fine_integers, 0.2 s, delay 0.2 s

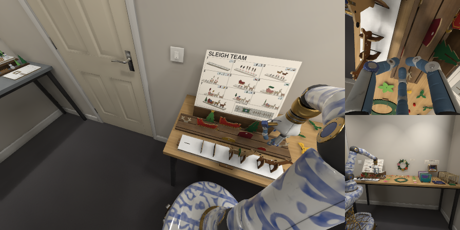R 431 -167 105, -1 1 -100, 97 -25 -1, 15, tips 0 -16 146, 14 8 146, -14 8 146. Base. Head 16 48. Camera 16 173 605, 65 19 -74, 28 -96 0
43132,-16655,10477,-24664,-19186,25,1539,0,-1568,14635,1381,791,14618,-1352,757,14632,0,0,0,2879,8320

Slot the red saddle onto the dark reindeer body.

43432,-17053,4792,-22728,-21631,15,1553,0,-1577,14635,1321,766,14595,-1384,766,14645,-10,-13,-1,2879,8320
